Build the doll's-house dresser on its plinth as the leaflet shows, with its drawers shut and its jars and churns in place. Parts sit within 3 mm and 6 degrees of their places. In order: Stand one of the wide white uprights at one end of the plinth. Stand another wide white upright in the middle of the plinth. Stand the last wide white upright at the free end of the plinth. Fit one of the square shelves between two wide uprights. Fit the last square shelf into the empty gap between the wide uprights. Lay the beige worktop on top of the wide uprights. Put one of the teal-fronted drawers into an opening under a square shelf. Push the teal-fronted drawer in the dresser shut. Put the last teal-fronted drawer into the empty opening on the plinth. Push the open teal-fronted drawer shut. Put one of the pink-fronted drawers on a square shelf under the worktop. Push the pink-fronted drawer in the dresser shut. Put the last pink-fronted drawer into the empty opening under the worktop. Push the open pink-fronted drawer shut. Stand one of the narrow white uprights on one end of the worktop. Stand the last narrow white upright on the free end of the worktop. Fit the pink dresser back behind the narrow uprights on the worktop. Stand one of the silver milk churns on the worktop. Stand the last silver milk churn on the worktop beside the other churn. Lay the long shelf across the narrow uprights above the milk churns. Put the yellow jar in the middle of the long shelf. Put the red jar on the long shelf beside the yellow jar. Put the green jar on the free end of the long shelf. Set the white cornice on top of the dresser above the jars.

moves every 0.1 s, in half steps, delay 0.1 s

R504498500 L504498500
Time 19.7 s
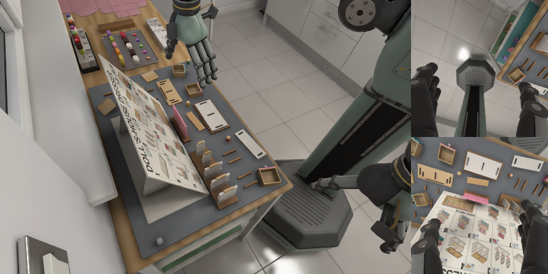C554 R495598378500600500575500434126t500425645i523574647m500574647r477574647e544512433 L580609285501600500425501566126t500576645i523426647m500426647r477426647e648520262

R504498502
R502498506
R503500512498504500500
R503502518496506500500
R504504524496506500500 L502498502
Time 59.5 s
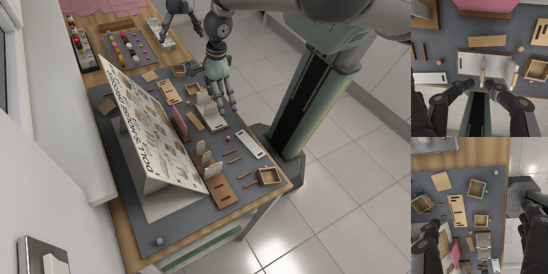C554 R485618449500600500589500546126t500425645i523574647m500574647r477574647e502519517 L516637390502600493454508588016t500518645i523399630m500484646r477402633e553535342

L503496412504500500500r500496496
L505496395504500502500r500497498e551494434
L504494388504500502500e556492436
L505494391504500502500r500496496
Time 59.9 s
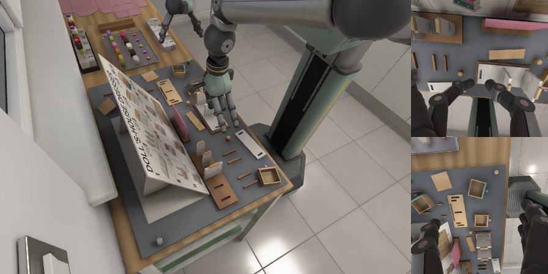C554 R485618449500600500589500546126t500425645i523574647m500574647r477574647e502519517 L516636371502600495454505589016t500518645i523397629m500484646r477401632e562533330

L503494390
L503494390504500502500
L502494392
L504496397502498501500
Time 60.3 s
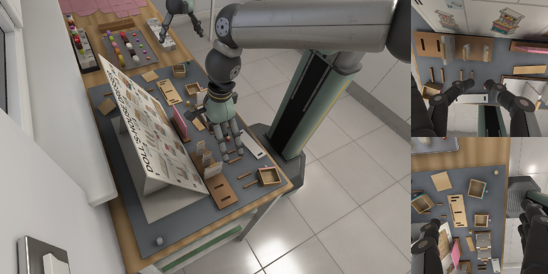C554 R485618449500600500589500546126t500425645i523574647m500574647r477574647e502519517 L517635347501600499454502589016t500518645i523397629m500484646r477398629e575533318

L503496408502498501500
L502504432
L503514463
L503516486499500502500
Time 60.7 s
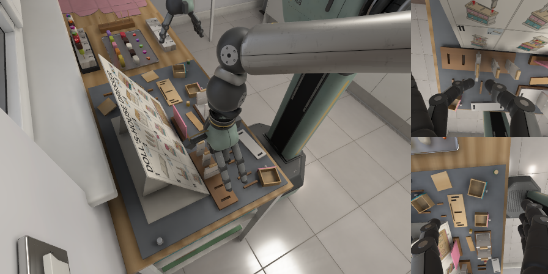C554 R485618449500600500589500546126t500425645i523574647m500574647r477574647e502519517 L517636330501600500453500588016t500518645i523397629m500484646r477398629e582535312

hold
hold
hold
hold
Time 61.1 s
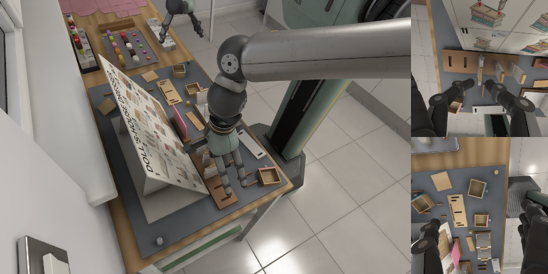C554 R485618449500600500589500546126t500425645i523574647m500574647r477574647e502519517 L517637329500600500453500588016t500518645i523397629m500484646r477398629e583536311

L499514502
L498528504
L501534503e481516506
L502530501e487512505
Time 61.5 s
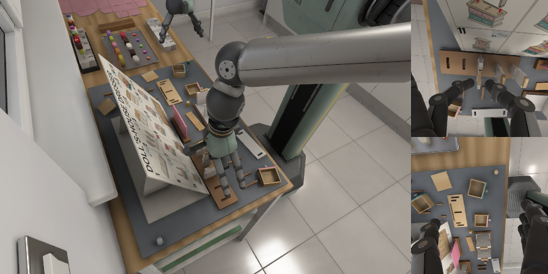C554 R485618449500600500589500546126t500425645i523574647m500574647r477574647e502519517 L516641329500600500453500588016t500518645i523397629m500484646r477398629e582538311

L502524501500500500500
L502518501
L502510501
hold
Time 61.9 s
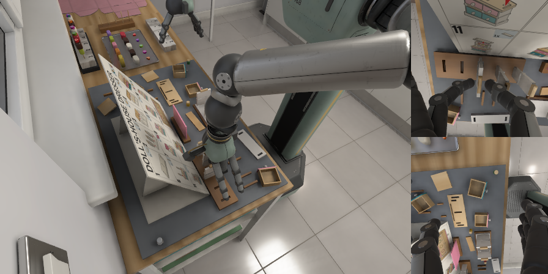C554 R485618449500600500589500546126t500425645i523574647m500574647r477574647e502519517 L516647329501600500453500588016t500518645i523397629m500484646r477398629e580540311

hold
Lt500499500m500501500
Lt500495500m500504500
hold
Lm500504500
Lt500495500m500504500
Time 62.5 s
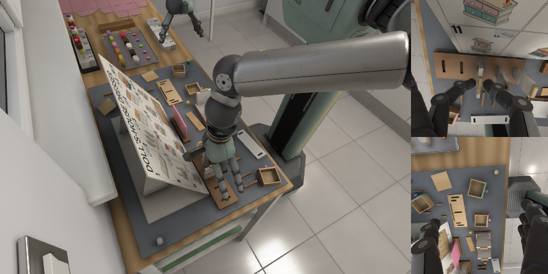C554 R485618449500600500589500546126t500425645i523574647m500574647r477574647e502519517 L516647329500600500453500588009t500514645i523397629m500487646r477398629e580540311

Lt500495500m500504500
Lm500504500
Lt500499500m500501500
Lt500497498i500501501m500506497r500501501
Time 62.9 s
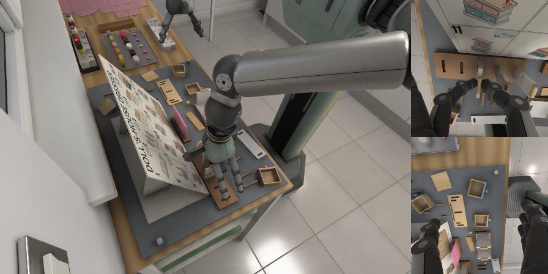C554 R485618449500600500589500546126t500425645i523574647m500574647r477574647e502519517 L516647329500600500453500588004t500511645i523397629m500490647r477398629e580540311

Lt500493496i500504503m500512494r500504504
Lt500490495i500507506m500516492r500506505
Li500507506r500506505
Li500506505r500506505
Li500506505r500506505
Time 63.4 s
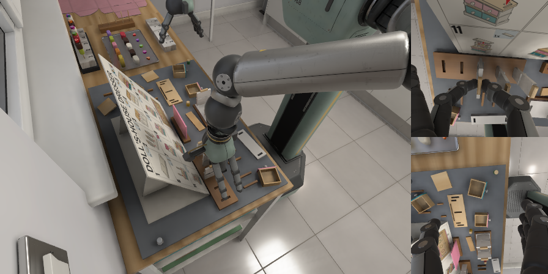C554 R485618449500600500589500546126t500425645i523574647m500574647r477574647e502519517 L516647329500600500453500588001t500510644i523403634m500491646r477403634e580540311

Li500506505r500507505
L502496501r500507505
L504482502
L509466504i500502501r500505503
